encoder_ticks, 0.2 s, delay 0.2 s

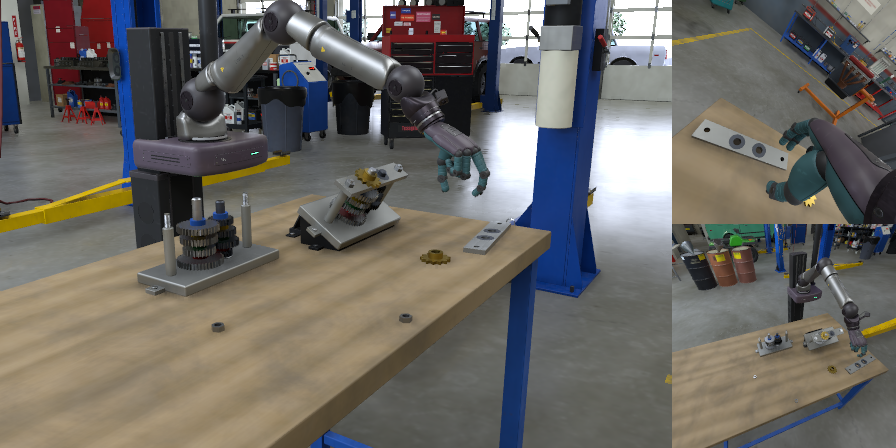R joints 4 58 0 53 7 30 -5, 806 -20 973, 4 6 -100, 100 -5 4, 56, tips 15 11 124, 23 83 126, 6 82 125, -10 40 66, -21 39 59. Torso joints 700. Base. Camera 1330 -1232 1256, -55 79 -27, 82 57 0
2093,2705,2049,2655,2129,2387,1990,56,15,11,124,23,83,126,6,82,125,-10,40,66,-21,39,59,700,0,0,2048

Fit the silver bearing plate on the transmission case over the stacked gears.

2056,2902,2066,2386,2100,2483,1931,57,15,11,124,23,83,125,6,82,125,-10,40,66,-21,39,59,700,0,0,2048
